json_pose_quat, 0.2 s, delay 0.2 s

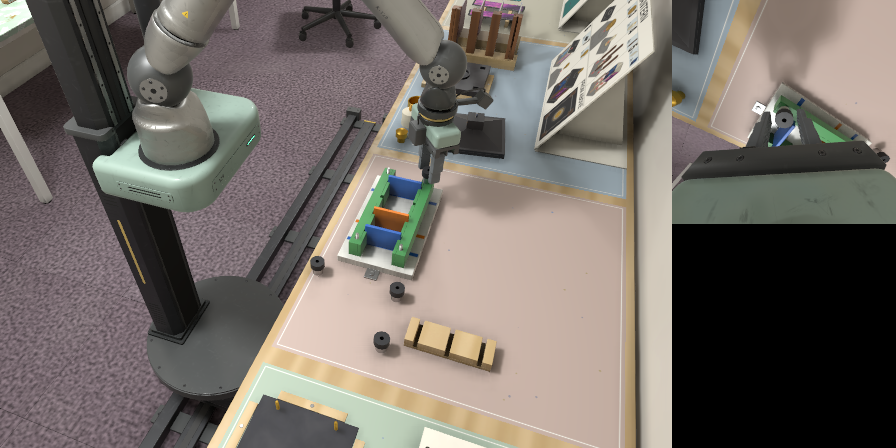R 547 78 76, 0 0 -100, 60 -80 0, 36. Camera 661 -758 754, -25 66 -71, 94 33 -2
{"arm": {"position": [0.547, 0.078, 0.076], "rotation": [0.001, -0.948, -0.318, 0.000], "gripper": 0.036}}

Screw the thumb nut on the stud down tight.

{"arm": {"position": [0.547, 0.077, 0.076], "rotation": [0.001, -0.717, -0.697, 0.000]}}
